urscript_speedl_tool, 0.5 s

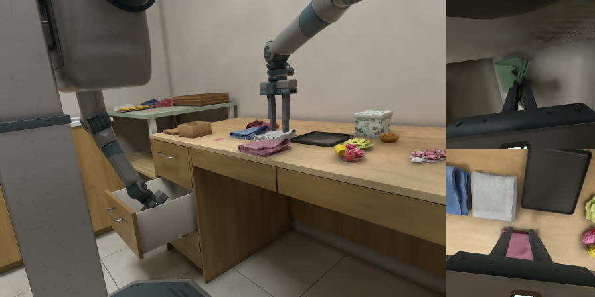R 187 166 942, 0 100 0, 62 0 -78, 45. L -302 624 1193, 44 82 36, -64 57 -52, 11. Base. Camera 962, -2 23 97, 100 9 0

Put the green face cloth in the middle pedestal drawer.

speedl(in_tool([0.000, 0.000, 0.000, 0.00, 0.00, 0.00]), a=5) # right
rq_move(165) # right
speedl(in_tool([0.000, 0.003, 0.000, -0.01, 0.00, 0.00]), a=5) # left
rq_move(237) # left
set_base([0.000, 0.000, 0.000])
